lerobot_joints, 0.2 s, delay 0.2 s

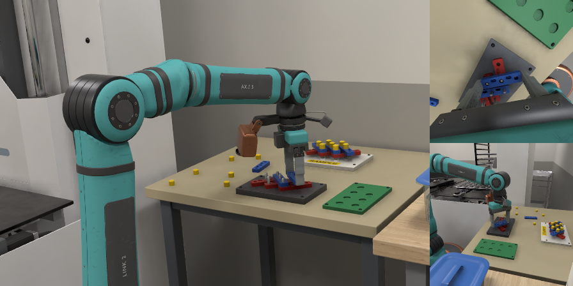R joints -4 0 101 0 79 -143, 649 45 51, 0 0 -100, -54 -84 0, 82. Camera -495 -1001 549, 63 74 -25, 74 -66 -8
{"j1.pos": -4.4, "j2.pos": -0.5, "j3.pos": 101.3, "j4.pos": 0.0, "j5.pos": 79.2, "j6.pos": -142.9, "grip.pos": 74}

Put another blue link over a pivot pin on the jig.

{"j1.pos": -4.4, "j2.pos": -0.4, "j3.pos": 102.3, "j4.pos": 0.0, "j5.pos": 78.1, "j6.pos": -142.8, "grip.pos": 65}
